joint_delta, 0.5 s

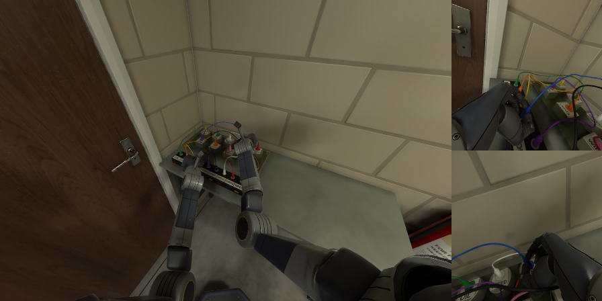R joints -25 52 35 50 -53 -37 93, 787 -153 111, 72 32 -61, 43 -90 4, 1, tips 18 34 106, 19 57 108, 6 44 64, -10 42 58, -22 41 53. L joints -40 28 33 75 -41 -37 93, 682 84 72, 70 -44 -56, -57 -82 -7, 1, tips 18 -34 106, 19 -57 108, 7 -44 65, -10 -42 58, -22 -41 52. Torso joints 605. Base. Camera 119 -7 625, 75 -6 -66, -8 -100 0

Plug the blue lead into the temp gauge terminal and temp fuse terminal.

R500474502505497539531499t500504498i501496498m500500500r500500500l500500500 L500500500500500500500499t500497499i500503498m500500500r500500500l501501500 B500500500
